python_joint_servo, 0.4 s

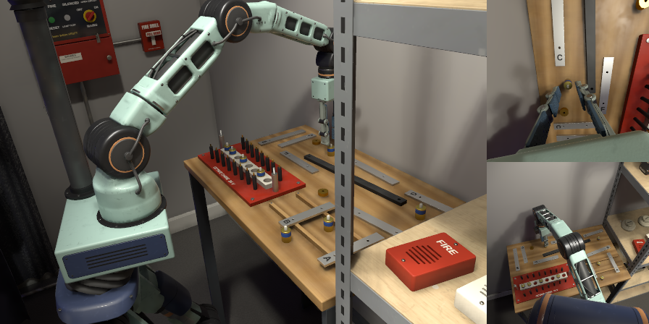R joints -22 51 2 63 -2 67 88, 615 250 66, 0 0 -100, -89 -45 0, 38. Torso joints 336. Base. Camera 109 -840 577, 19 88 -44, 96 -25 -10
arm.servo_j([-0.387, 0.884, 0.035, 1.093, -0.033, 1.163, 1.530])
arm.gripper.move(0.038)
torso.move(0.336)
base.move(0.000, 0.000, 0.000)

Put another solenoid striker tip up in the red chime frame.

arm.servo_j([-0.389, 0.911, 0.032, 1.118, -0.032, 1.110, 1.530])
